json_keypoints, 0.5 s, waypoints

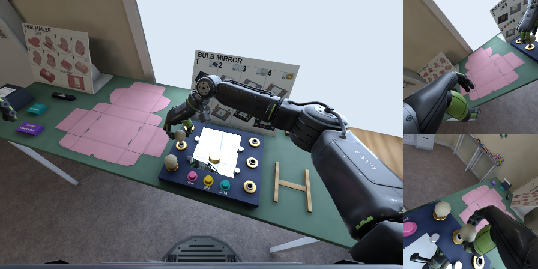R 492 84 110, -3 0 -100, -5 100 1, 37, tips 14 19 124, 23 72 125, 6 71 125, -10 43 56, -22 42 51. L 361 484 310, 1 -1 -100, -98 19 -1, 45, tips 15 -16 125, 24 -77 125, 6 -77 125, -10 -40 66, -22 -39 59. Base. Head 0 52. Camera 98 3 612, 62 0 -79, 0 -100 0
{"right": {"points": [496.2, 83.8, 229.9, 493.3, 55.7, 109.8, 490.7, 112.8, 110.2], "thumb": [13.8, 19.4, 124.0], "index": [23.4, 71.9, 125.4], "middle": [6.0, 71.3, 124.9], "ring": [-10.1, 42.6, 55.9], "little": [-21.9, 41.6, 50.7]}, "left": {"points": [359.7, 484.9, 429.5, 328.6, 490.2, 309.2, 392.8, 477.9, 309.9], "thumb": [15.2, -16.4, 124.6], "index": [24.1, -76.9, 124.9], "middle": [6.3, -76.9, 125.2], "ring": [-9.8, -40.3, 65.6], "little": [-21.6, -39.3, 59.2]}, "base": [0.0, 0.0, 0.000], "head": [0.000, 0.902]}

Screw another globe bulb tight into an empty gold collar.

{"right": {"points": [496.9, 83.5, 213.8, 489.6, 63.6, 93.8, 494.6, 105.5, 94.0], "thumb": [14.8, 34.4, 121.1], "index": [22.6, 63.5, 124.1], "middle": [5.5, 64.0, 122.9], "ring": [-10.6, 42.1, 56.4], "little": [-21.5, 41.6, 50.7]}, "left": {"points": [359.7, 484.8, 429.5, 329.0, 490.2, 309.1, 392.7, 477.9, 309.8], "thumb": [15.5, -16.7, 124.4], "middle": [6.3, -76.4, 125.1], "ring": [-9.8, -40.8, 65.1], "little": [-21.4, -39.3, 58.9]}, "base": [0.0, 0.2, 0.000]}
